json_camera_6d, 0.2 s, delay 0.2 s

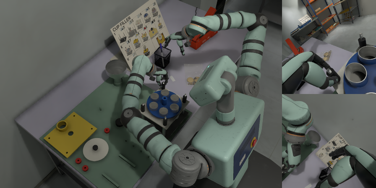R 162 -216 1329, 1 63 78, -78 -47 40, 81, tips 13 -10 103, 18 89 104, 3 90 105. L 115 -50 1424, 17 76 62, -80 47 -37, 6, tips 14 -27 104, 14 -53 105, 5 -38 53. Base. Camera 1993, -1 -63 -78
{"right": {"position": [0.162, -0.216, 1.329], "rotation": [-0.620, 0.613, -0.489, -0.785, -0.475, 0.399], "gripper": 0.081, "thumb": [0.013, -0.010, 0.103], "index": [0.018, 0.089, 0.104], "middle": [0.003, 0.090, 0.105]}, "left": {"position": [0.115, -0.050, 1.424], "rotation": [0.574, 0.437, -0.692, -0.801, 0.474, -0.365], "gripper": 0.006, "thumb": [0.014, -0.027, 0.104], "index": [0.014, -0.053, 0.105], "middle": [0.005, -0.038, 0.053]}, "base": [0.000, 0.000, 0.000]}

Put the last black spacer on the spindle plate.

{"right": {"position": [0.162, -0.216, 1.329], "rotation": [-0.620, 0.613, -0.489, -0.785, -0.474, 0.400], "gripper": 0.081, "thumb": [0.013, -0.010, 0.103], "index": [0.018, 0.089, 0.104], "middle": [0.003, 0.090, 0.105]}, "left": {"position": [0.115, -0.044, 1.431], "rotation": [0.575, 0.437, -0.692, -0.801, 0.474, -0.366], "gripper": 0.000, "thumb": [0.015, -0.036, 0.101], "index": [0.015, -0.045, 0.103], "middle": [0.005, -0.038, 0.053]}, "base": [0.000, 0.000, 0.000]}
